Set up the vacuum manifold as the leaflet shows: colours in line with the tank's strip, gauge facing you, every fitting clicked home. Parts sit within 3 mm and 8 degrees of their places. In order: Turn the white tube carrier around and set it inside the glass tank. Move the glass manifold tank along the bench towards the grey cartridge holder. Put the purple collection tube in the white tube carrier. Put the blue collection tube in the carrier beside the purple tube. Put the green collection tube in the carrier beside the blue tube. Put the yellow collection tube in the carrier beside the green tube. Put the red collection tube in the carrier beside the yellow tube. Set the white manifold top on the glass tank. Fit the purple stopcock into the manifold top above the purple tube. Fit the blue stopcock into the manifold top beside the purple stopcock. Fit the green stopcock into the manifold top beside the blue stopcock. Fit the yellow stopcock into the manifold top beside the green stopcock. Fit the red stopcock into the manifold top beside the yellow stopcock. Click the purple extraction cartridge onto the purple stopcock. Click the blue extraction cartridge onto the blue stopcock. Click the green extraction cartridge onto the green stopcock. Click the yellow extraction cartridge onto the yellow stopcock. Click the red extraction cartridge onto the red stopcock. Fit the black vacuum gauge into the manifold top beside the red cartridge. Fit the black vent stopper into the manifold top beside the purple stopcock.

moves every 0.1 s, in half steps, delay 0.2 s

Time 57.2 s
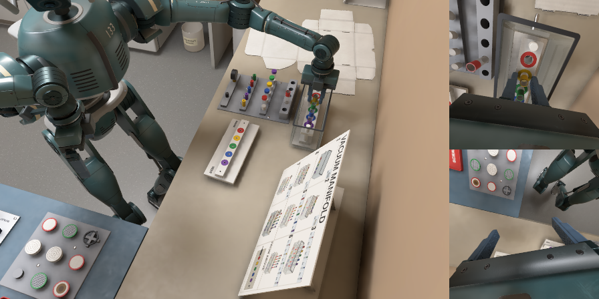C552 R413679381499600500485500599110e343610357 L570731475500600500595500468027e508672517

L500478500
L497464501
L487452505
L471448511
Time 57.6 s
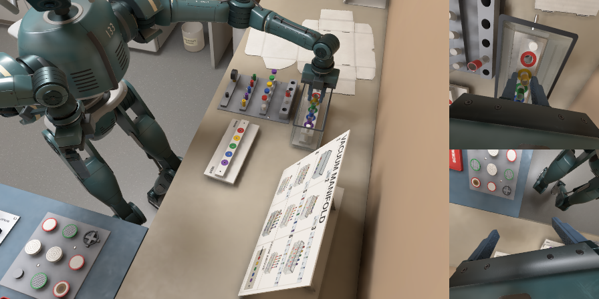C552 R413679381499600500485500599110e343610357 L570729475500600500595500468027e508671517

L445456524
L422474533499498502500e476486588
L416496535e470488585
L424514532
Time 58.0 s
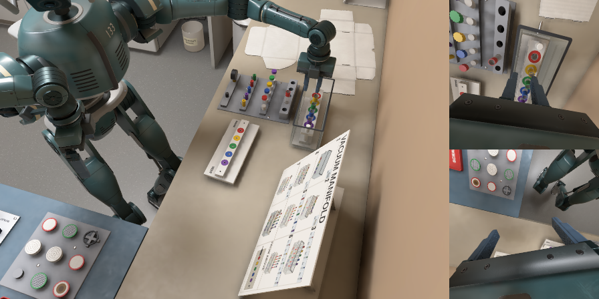C552 R413679381499600500485499599110e343610357 L564719478501600500595499467027e506668526

L449528521
L474534508
L490524502
hold
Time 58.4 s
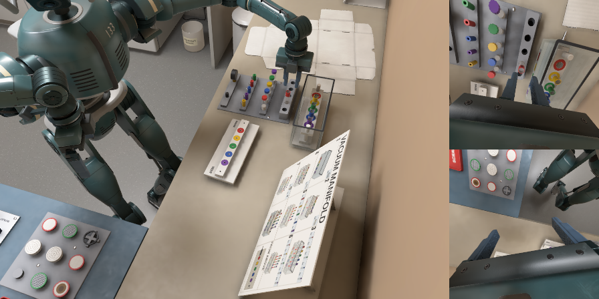C552 R413679381499600500485500599110e343610357 L549721484501600500595499468027e500667541

hold
hold
L503520499
L503540499
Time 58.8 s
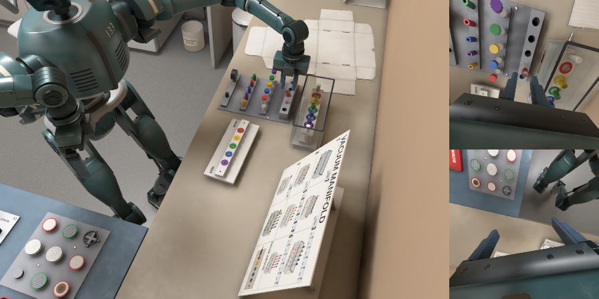C552 R413679381499600500485500599110e343610357 L548724485500600500595500468027e500667542

L502544501
L501536503
L500520500
hold
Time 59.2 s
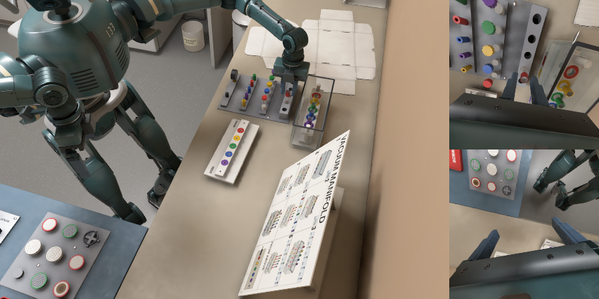C552 R413679381499600500485500599110e343610357 L549731485500600500595500468027e500669541

hold
L500500500500500500484
hold
hold
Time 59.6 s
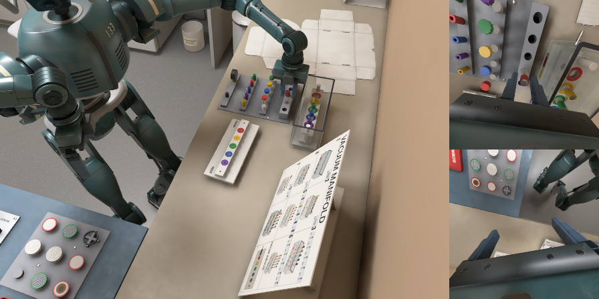C552 R413679381499600500485500599110e343610357 L549733484500600500595500468026e500670541

hold
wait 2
L500480500
L500458500
L502438501
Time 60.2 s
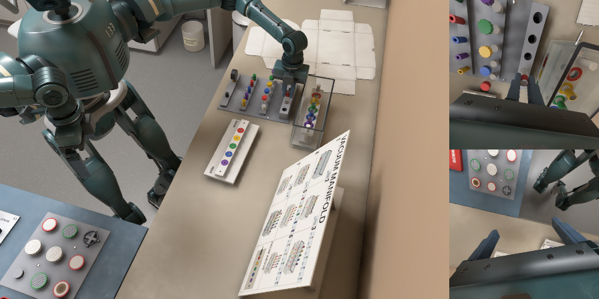C552 R413679381499600500485500599110e343610357 L549733484500600500595500468015e500670541

L504430502
L513416499
L528406497
L550410496
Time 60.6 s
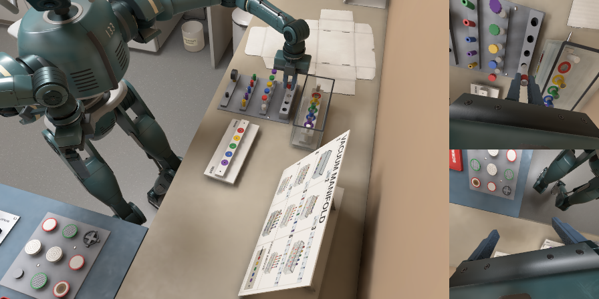C552 R413679381499600500485500599110e343610357 L549721485500600500595500468015e500667542

L570424496e528472442
L580454497501500498500
L580486497
L566532499
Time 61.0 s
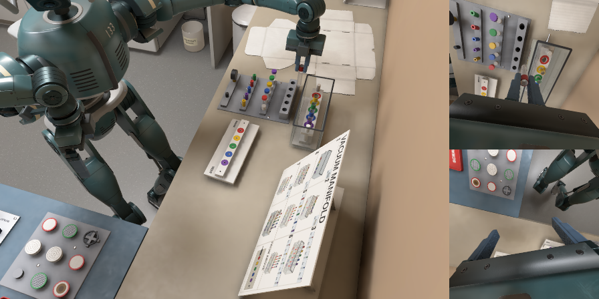C552 R413679381499600500485500599110e343610357 L558703484499600499595501468015e504663534

L547564499
L524568500501502498500
L511554500
L502530501501500498500
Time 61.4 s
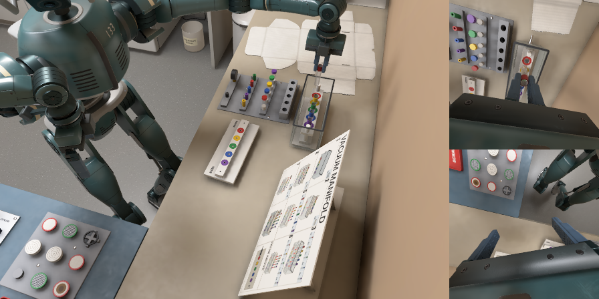C552 R413679381499600500485500599110e343610357 L572707484499600499595500468015e508662522

hold
hold
L500500500
L500502500
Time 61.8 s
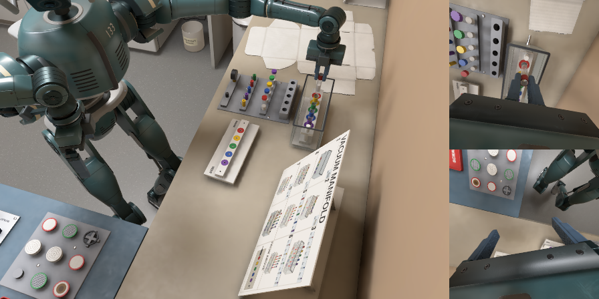C552 R413679381499600500485500599110e343610357 L573714484500600500595500468015e508665521

L500514500
L500528500
L500538500
L500542500
L500552500
